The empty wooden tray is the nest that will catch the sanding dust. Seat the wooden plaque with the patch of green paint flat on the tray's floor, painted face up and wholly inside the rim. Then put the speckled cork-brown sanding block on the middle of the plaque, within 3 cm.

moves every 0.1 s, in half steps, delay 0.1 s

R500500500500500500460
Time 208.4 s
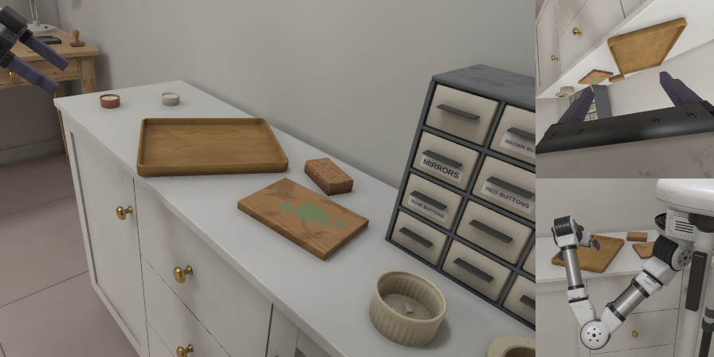C529 R414557429572566522474495597110e341588367

R506502499501500502460
R517504499502502504460
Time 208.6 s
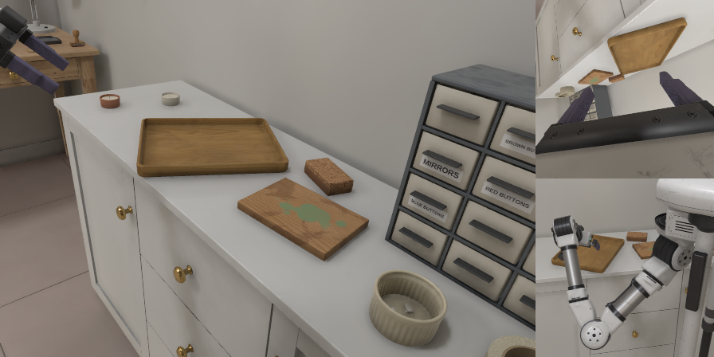C529 R414558429572566522474495597110e341588368

R540510496505504507500
R563516494507506510500
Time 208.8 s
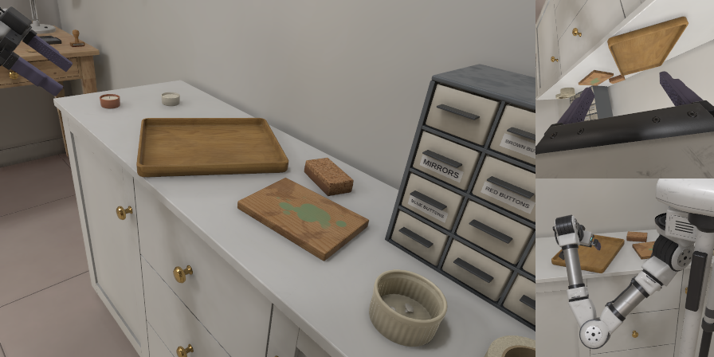C529 R418558429571567522476493597097e342588369

R583522494508508514460
R597526492511510515460
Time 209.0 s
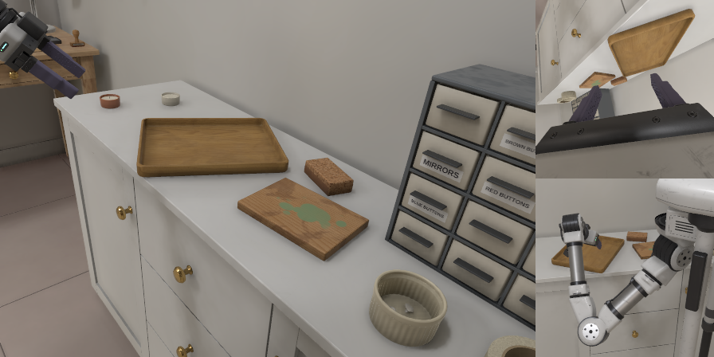C529 R426561428568570522479489597068e344587373

R605528491512512517460
R608528492513512519460
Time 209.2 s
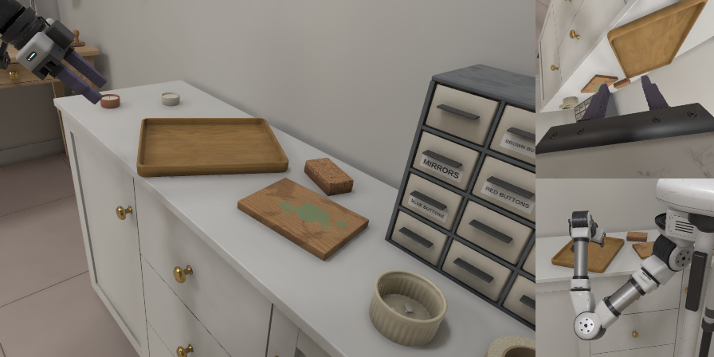C529 R437564427564573523484484597040e347585379

R608526492513512519460e546474574
R608526492512512517500
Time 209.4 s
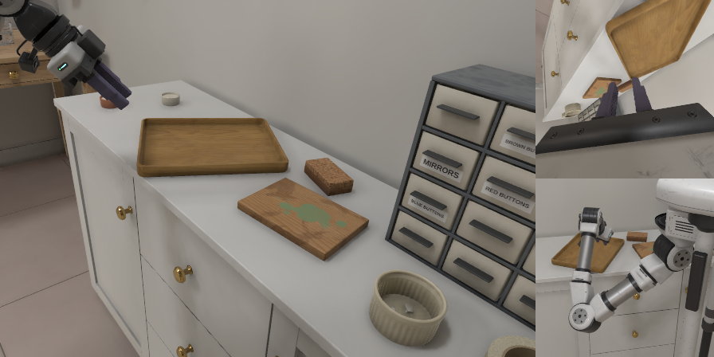C529 R448566427560576523489479597011e351582387

R608526492512510517500
R608526492512510517500
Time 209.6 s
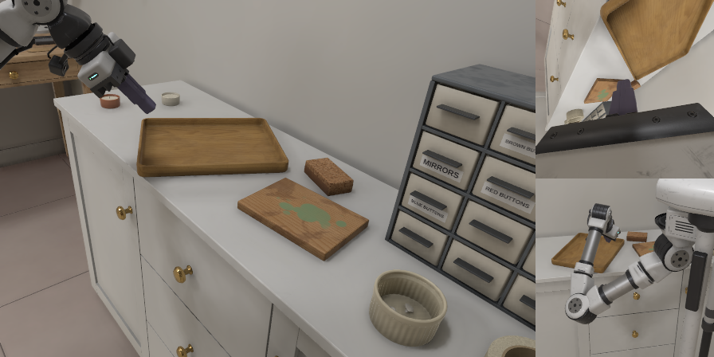C529 R456569426557578523494476597000e354580391

R607526490512510517500
R608526492512512517500e587466564
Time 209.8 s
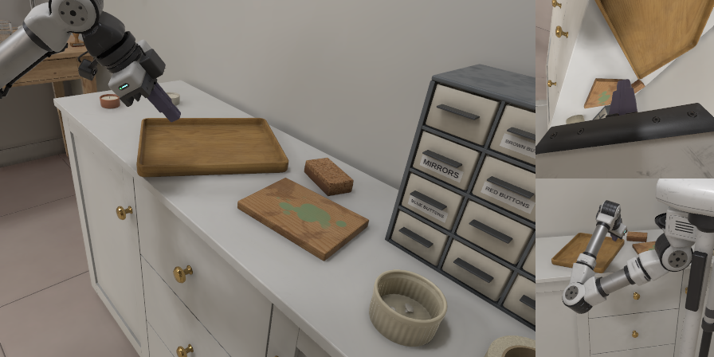C529 R467571425553581525499471596000e361576399

R606526493512512517500e596466558
R606526493512510517500e600464552
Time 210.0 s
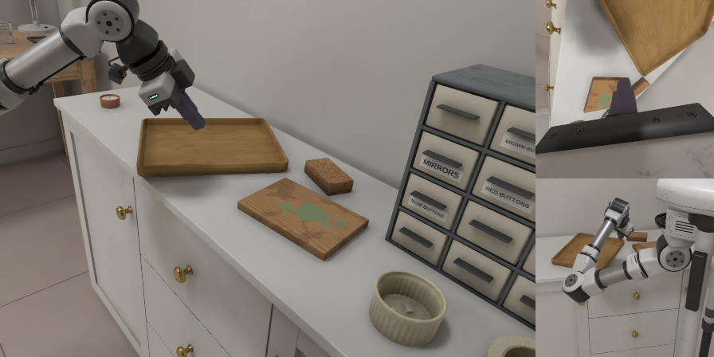C529 R481575424548584526507467594000e375571409

R606526493513510519500e603460546
R609524494513512519500e608460537
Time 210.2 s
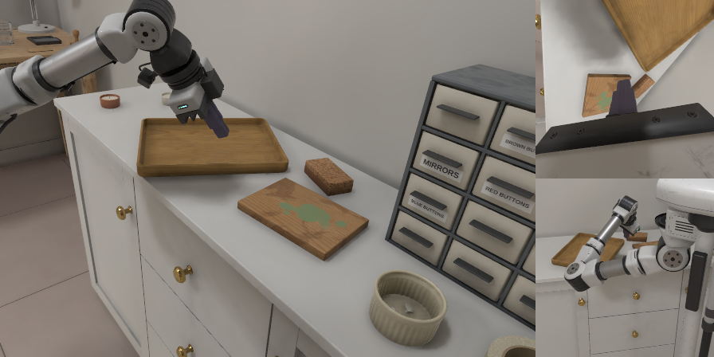C529 R492578423543586528512463592000e386566414

R609526494512512517500e611462528
R607526494512510517500e611464519
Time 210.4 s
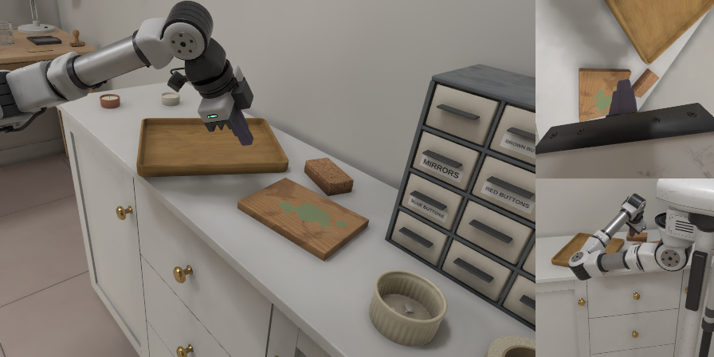C529 R501580422540587530518461590000e392564415

R606524493512510517500e613464509
R606522493512510517500e616464499
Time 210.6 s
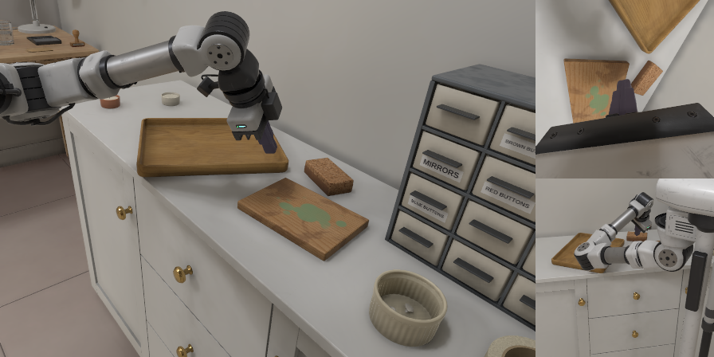C529 R511583422535588532523459588000e403560418

R606524493512512517500e616466490
R607526494512512517500e618466481
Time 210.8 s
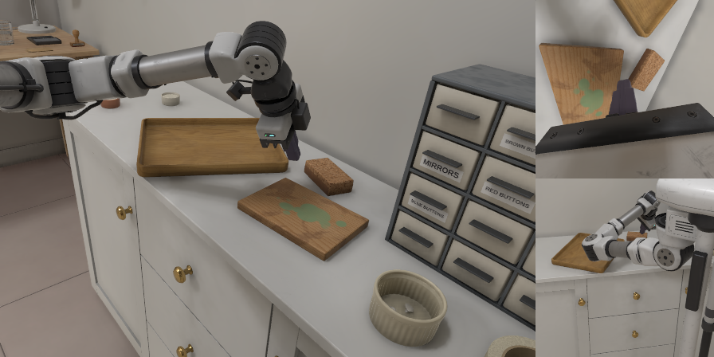C529 R525586420530589535531456584000e422555417

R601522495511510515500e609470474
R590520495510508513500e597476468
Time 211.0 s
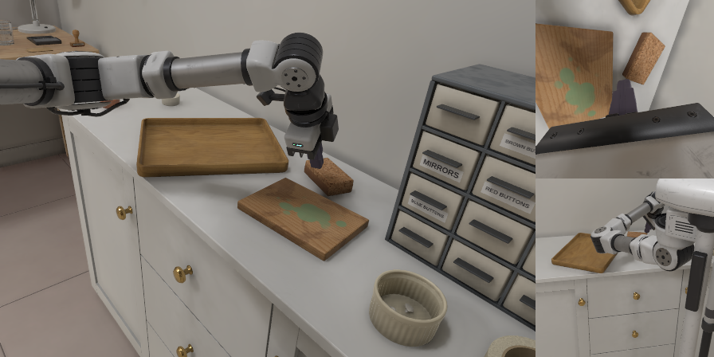C529 R536588420526589537537455581000e433551414

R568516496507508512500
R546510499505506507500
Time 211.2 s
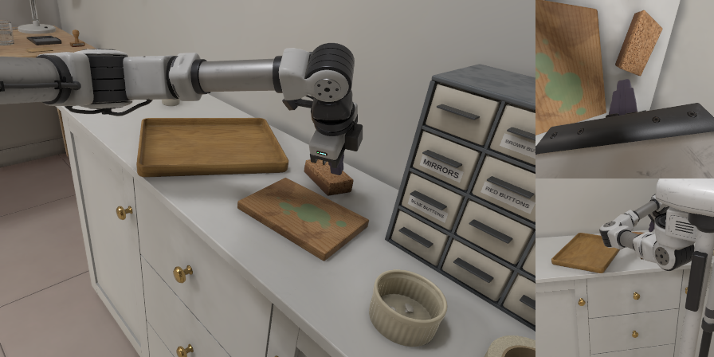C529 R544590419523589540542454579000e442549411

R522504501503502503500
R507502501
